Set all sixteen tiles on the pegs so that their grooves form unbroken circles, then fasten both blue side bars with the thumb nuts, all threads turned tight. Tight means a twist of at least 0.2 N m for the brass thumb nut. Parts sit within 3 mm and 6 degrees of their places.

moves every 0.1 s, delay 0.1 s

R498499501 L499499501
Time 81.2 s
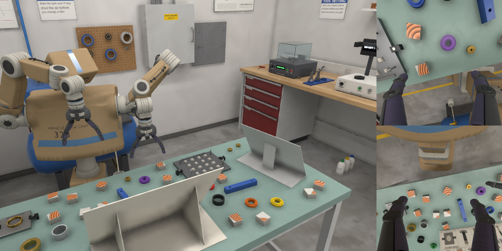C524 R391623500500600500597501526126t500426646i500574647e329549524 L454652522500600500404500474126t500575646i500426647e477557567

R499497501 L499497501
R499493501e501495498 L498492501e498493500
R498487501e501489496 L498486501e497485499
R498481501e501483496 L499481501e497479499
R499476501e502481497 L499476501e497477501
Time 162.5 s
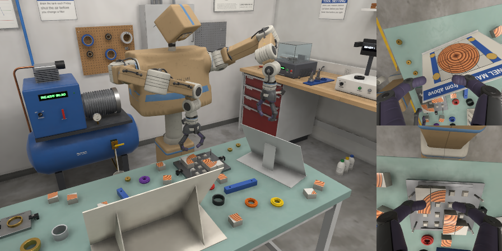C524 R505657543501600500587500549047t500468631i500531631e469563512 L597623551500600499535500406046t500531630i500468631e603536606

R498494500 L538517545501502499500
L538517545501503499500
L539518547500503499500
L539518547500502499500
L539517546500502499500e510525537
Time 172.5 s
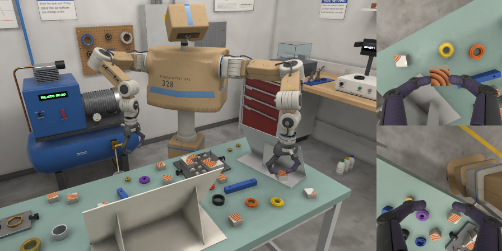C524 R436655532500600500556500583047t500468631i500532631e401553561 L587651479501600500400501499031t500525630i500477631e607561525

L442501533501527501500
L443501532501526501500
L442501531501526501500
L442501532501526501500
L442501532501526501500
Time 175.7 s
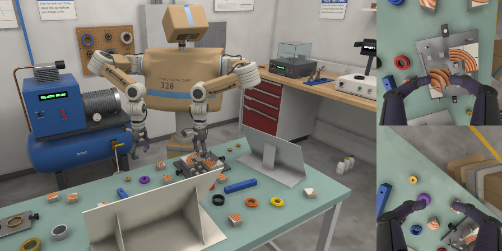C524 R449655518500600500538499592047t500468631i500532631e411553537 L517656521500600500460500592031t500525630i500477631e565561521

B505497538
B503498520
hold
hold
hold
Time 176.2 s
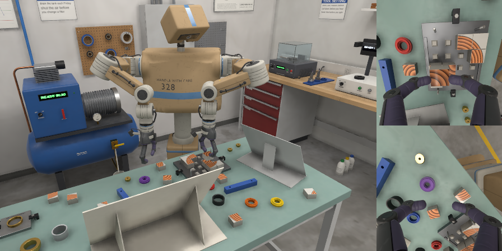C524 R456655512500600500529500596047t500468631i500532631e415553530 L523655522500600500451500587031t500525630i500477631e570561525

hold
hold
L492498508
L483498516
L477498522
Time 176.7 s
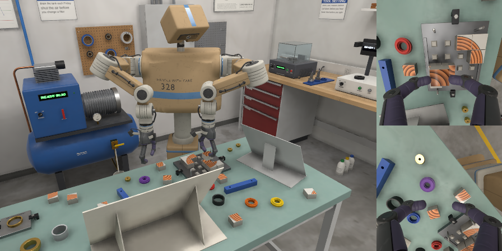C524 R456655512500600500529500596047t500468631i500532631e415553530 L521655524500600500452500587031t500525630i500477631e566561525

L475498524
L479499521e476497501
L484499516e480492502
L491498509e490494501
Le499498500
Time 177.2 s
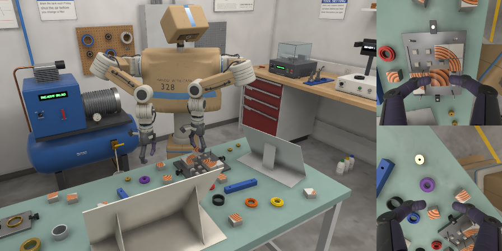C524 R456655512500600500529500596047t500468631i500532631e415553530 L510655534501600500452501587031t500525630i500477631e555559525

hold
hold
hold
hold
hold
L501506501
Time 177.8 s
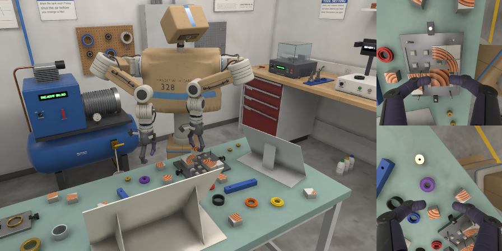C524 R456655512500600500529500596047t500468631i500532631e415553530 L510655534500600500451500587031t500525630i500477631e555559525

L501513500
L501515499
L501514499
L500514500
L501513501
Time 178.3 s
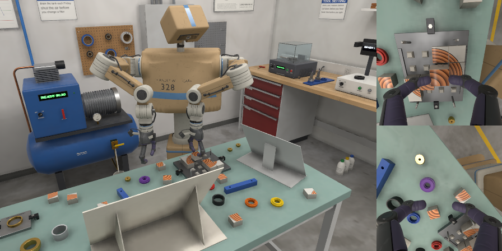C524 R456655512500600500529500596047t500468631i500532631e415553530 L510663533500600500452500587031t500525630i500477631e554565525

L500511502
L499510503
L499508504
L500506502
L500504501
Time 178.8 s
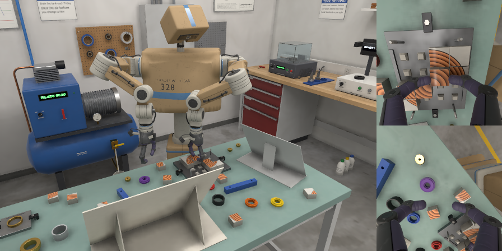C524 R456655512500600500529500596047t500468631i500532631e415553530 L509669534500600500452500587031t500525630i500477631e553570525

L500502502
L501500502
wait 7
L501498501t500496499i500506498
Lt500499500i500501500
Lt500502500i500498500
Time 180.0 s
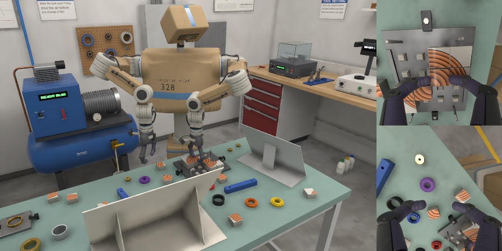C524 R456655512500600500529500596047t500468631i500532631e415553530 L510670534500600500452500587031t500525630i500477631e553570525

Lt500505500i500495500
Lt500507500i500491500
L500498501
L500493501t500502500
L501488501
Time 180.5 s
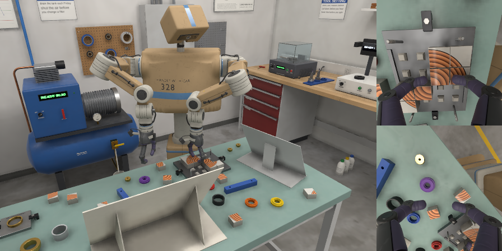C524 R456655512500600500529500596047t500468631i500532631e415553530 L510669534500600500452500587046t500532630i500469631e553570525

L501480499500498500500
L500474494500494500500
L501473478500481500500
L502476460500467500500
L502483449500457500500
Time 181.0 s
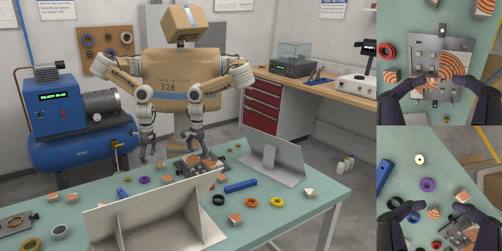C524 R456655512500600500529500596047t500468631i500532631e415553530 L510657524500600500429500571047t500532630i500468631e557562525

L502492445500454500500
L502497445500454500500
L502498450499458500500
L503499459499465500500
L502499472499475500500
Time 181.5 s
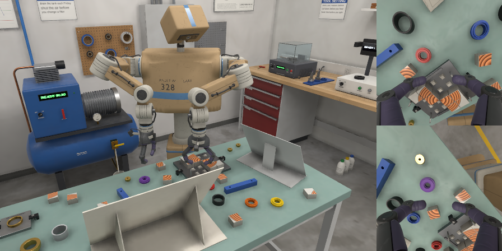C524 R456655512500600500529500596047t500468631i500532631e415553530 L512655496500600501400500500047t500532630i500468631e553565525

L501499486498487500500
hold
hold
L500499502
B500500502
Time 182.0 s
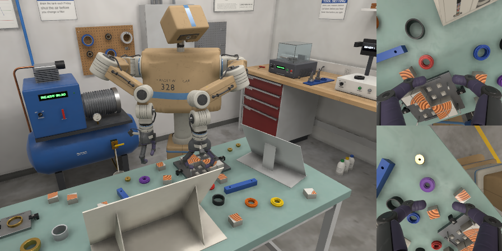C524 R456655512500600500529500596047t500468631i500532631e415553530 L512655492500600500401500488047t500532630i500468631e551566525

B501498510
B501493524
B502489540
B503486554
B504483562
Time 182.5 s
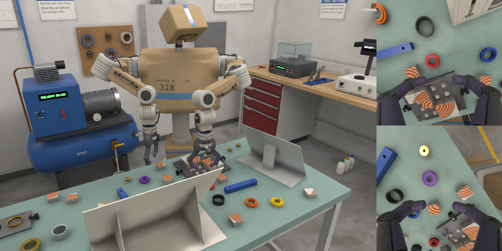C524 R462655508500600500519500598047t500468631i500532631e419553521 L520655494500600500403500477047t500532630i500468631e555566531

B504482567
B504483565
B504484560
B503488547
B502491533
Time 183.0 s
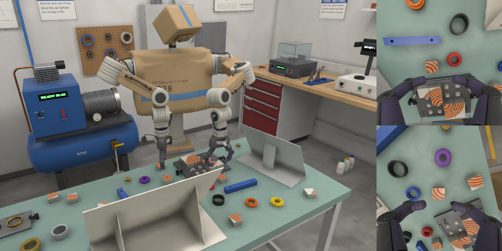C524 R476655502500600500496500600047t500468631i500532631e431553505 L535655501500600500410500456047t500532630i500468631e561566545

B501496515
hold
hold
hold
hold
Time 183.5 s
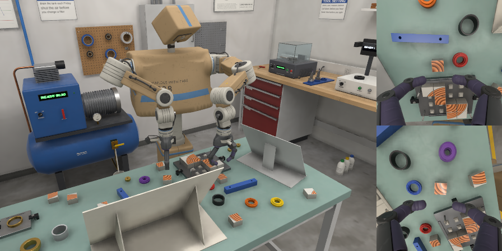C524 R478655501500600500494500600047t500468631i500532631e433553503 L537655502500600499411500454047t500532630i500468631e562566547

hold
hold
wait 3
R501499502
hold
hold
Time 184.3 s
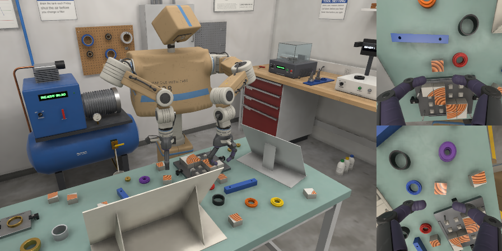C524 R478655501500600500494500600047t500468631i500532631e433553503 L537655502500600500411500454047t500532630i500468631e562566547

hold
R497512503 L501512504500499500500
R496525505500501500500 L502525506
R497529504 L501530506500499500500
R498525502499501500500 L501525504500499500500
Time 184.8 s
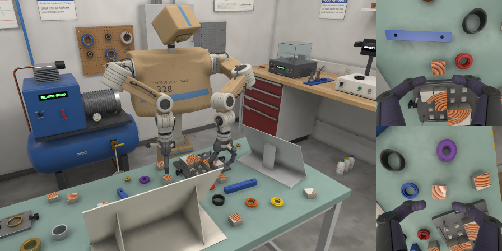C524 R477665502500600501495499600047t500468631i500532631e434560503 L538665503500600500412500453047t500532630i500468631e562571546

R498520502e505514499 L500520503
R499516502e505512500 L500516502
R500511502e504509500 L500511502
R500509502e503509500 L500509502
R500505501e502506500 L500505501
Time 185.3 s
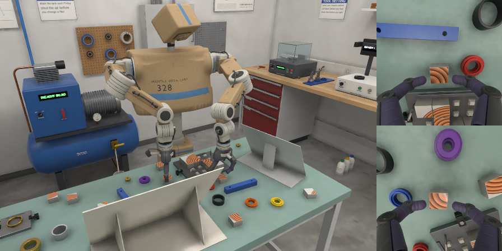C524 R477672503500600500495500600047t500468631i500532631e436566502 L538672504500600500412500452047t500532630i500468631e559577547

R500504501e503504500 L500504502
R500501501 L500502502
R500499501
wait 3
L500498502
hold
L500498503
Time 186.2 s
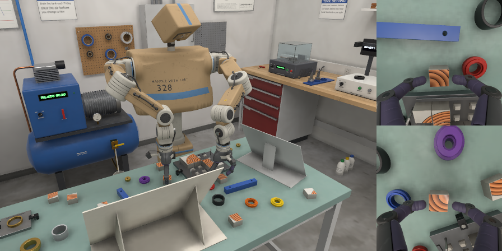C524 R477674502500600500495500600047t500468631i500532631e436566503 L538674503500600500412500452047t500532630i500468631e558578547

hold
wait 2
Rt500504500i500496500 Lt500497500i500504500
L500498502
Ri500495500
Rt500506500i500495500 Lt500494499i500506499
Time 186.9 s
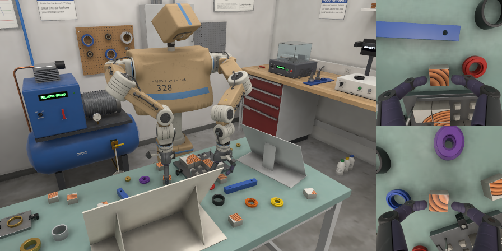C524 R477674502500600500495500600040t500471631i500528631e436566503 L538674504500600500412500452041t500529630i500471631e559578547

Ri500495500 Lt500494500
Ri500495500 Li500506500
Rt500497500i500495500 Lt500500501i500505500
Rt500499499i500497499 Lt500502499i500502499
Rt500502498i500495497 Lt500499498i500505497
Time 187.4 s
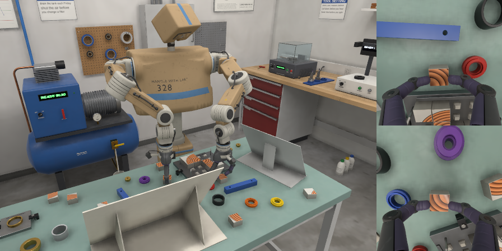C524 R477674503500600500495500600032t500474631i500523631e436566503 L538674504500600500412500452031t500525631i500477631e559578547

Lt500495497i500508496
R499496501t500505498i500494497 L500496502i500509496
R499490501i500492497 L500491502t500492498i500511496
R500482501t500506498 L500483502t500492497
R500474502i500491497 L500476502
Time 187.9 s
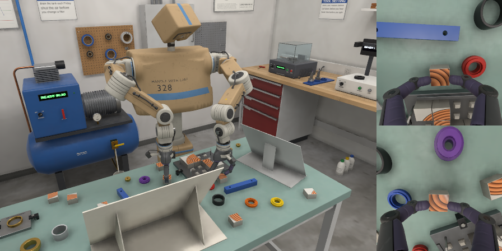C524 R477671502500600500495500600031t500474630i500522630e435564502 L538672504500600500412500452031t500525630i500478631e560575547

R506466506500510500500t500507497i500490496 L499469502500492500500
R517462514500526500500 L497462501500479500500
R527469522501540500500t500508497i500488495 L496466500501467500500e495479498
R534481528501549501500 L495478499501456500500e490485497
R535492528500552501500 L493489499500451500500e490494497
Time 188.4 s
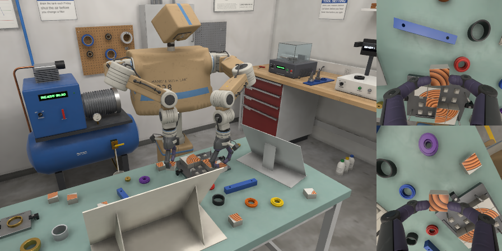C524 R485656509501600500538500593031t500475630i500522631e441558505 L536656503500600500435500424031t500525630i500477631e561565546

R534497527500551500500 L494495499500449500500e490499497
R528499523500544500500 L494498498500451500500e488501498
R521499519500534500500 L493499498500453500500e488504497
R513499512500522500500 L494498499500460500500e490503499
R506498506500510499500 L495498500500469500500e491500500
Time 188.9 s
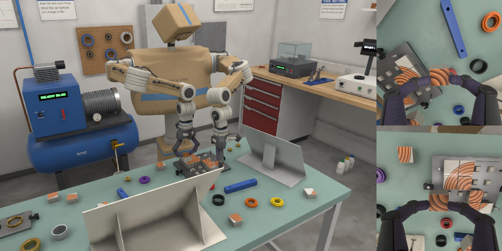C524 R500655521500600500592500539031t500475631i500522631e454563511 L533655501500600500518500402031t500525630i500477631e557566546

L497498500500480500500e493499499
hold
L499499502500498500500
hold
R499499501
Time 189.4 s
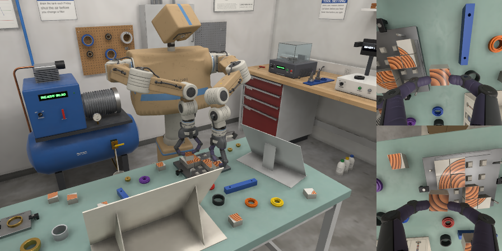C524 R501655522500600500594500535031t500475631i500522631e453563511 L532655501500600500542500409031t500525630i500477631e555565546

hold
hold
R498499501
hold
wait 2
B500500506
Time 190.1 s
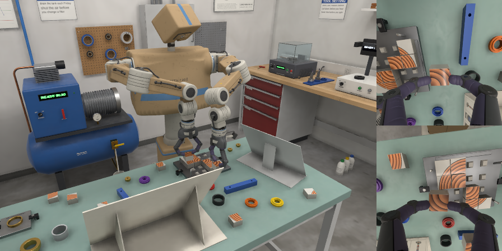C524 R500655522500600500594500535031t500475631i500522631e453563511 L532655501500600500542500409031t500525630i500477631e556565546

B502501520
B503503536
B504503547
B504503546
B503503536
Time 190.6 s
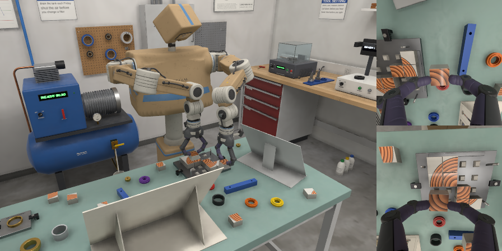C524 R511655523500600500589500545031t500475631i500522631e466563507 L545655506500600500552500414031t500525630i500477631e564565555

B502501518
hold
hold
hold
hold
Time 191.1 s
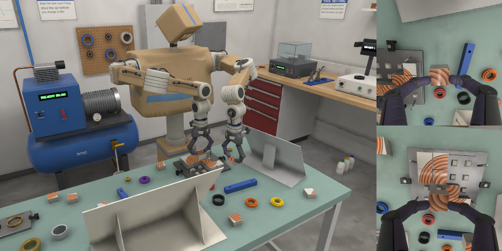C524 R515655525500600500587500549031t500475631i500522631e470563506 L549655509500600500556500417031t500525630i500477631e565565557

hold
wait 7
R499498501
hold
hold
hold
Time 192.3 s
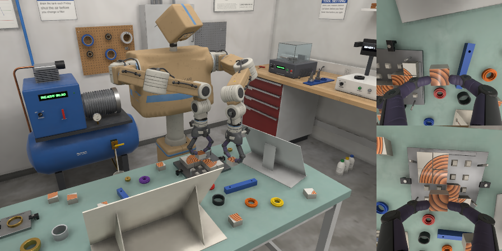C524 R515655525500600500587500549031t500475631i500522631e470563506 L549655509500600500556500417031t500525630i500477631e565565557

R499505501
R498513501
R498515501
R498513501
R499513501
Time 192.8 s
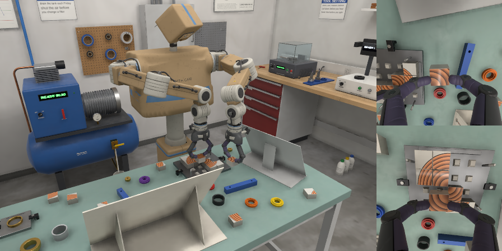C524 R514662525500600500587500549031t500475631i500522631e470568507 L549655509500600500556500417031t500525630i500477631e565565557

R499513501
R499511503
R500509505
R500508504
R499506502
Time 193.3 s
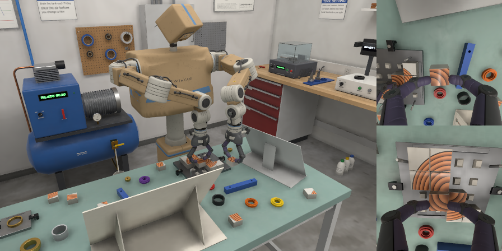C524 R515668526500600500587500549031t500475631i500522631e471572508 L549655509500600500556500417031t500525630i500477631e565565557

R499504501
R499502501
R499500501
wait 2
Rt500504498i500494498
R499498501t500499500i500499500
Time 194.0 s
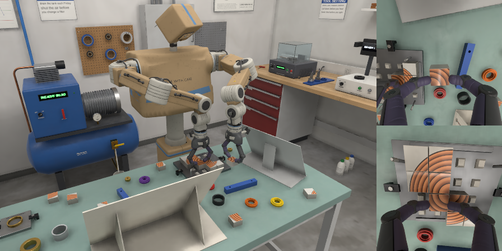C524 R515669526500600500587500549031t500475631i500522631e471574508 L549655509500600500556500417031t500525630i500477631e565565557

Rt500498500i500502500
Rt500495500i500505500
Rt500493500i500509500
R499497501t500495500
R499493501
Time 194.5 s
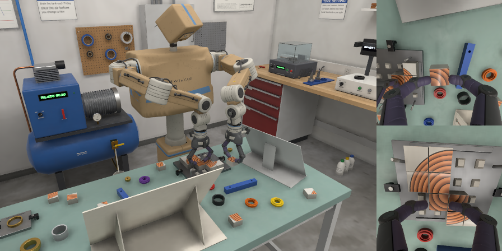C524 R515669526500600500587500549042t500469631i500528631e471573508 L549655509500600500556500417031t500525630i500477631e565565557

R499488500t500500499
R498481499500501500500
R496474494500502500500 L498498503500498500500
R489473479500504500500 L490498510500488500500
R481476463500507500500 L481498519500475500500e508497501
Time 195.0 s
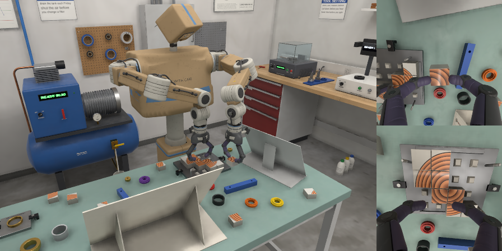C524 R514660523501600500588500547046t500468630i500531631e467567504 L549655510500600500558500419031t500525630i500477631e566565557

R476485453500509501500 L472498527500463500500e507492502
R474493449500510501500 L465499534500454500500e503491501
R473497447500511500500 L463499538501449500500e499495499
R474498448500510500500 L463499538501449501500e493498499
R475499449500510500500e478498490 L464499537501450501500e491498498
